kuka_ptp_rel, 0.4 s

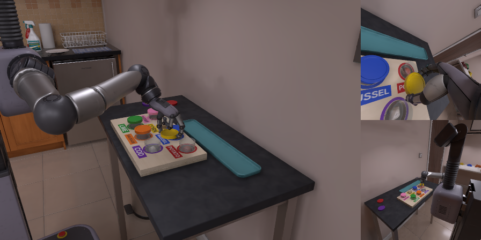R joints 141 97 41 125 49 94 -93, 401 -396 949, 0 -1 -100, 50 -86 1, 53, tips 13 6 104, 20 71 105, 5 71 105, -9 36 47. Torso joints 755. Base. Camera -11 -1090 1336, 50 77 -40, 83 -55 -2

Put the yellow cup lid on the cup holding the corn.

PTP_REL {A1 -8.12, A2 -26.59, A3 1.74, A4 -3.37, A5 12.67, A6 -5.97, A7 21.05}
GRIP(37.9)
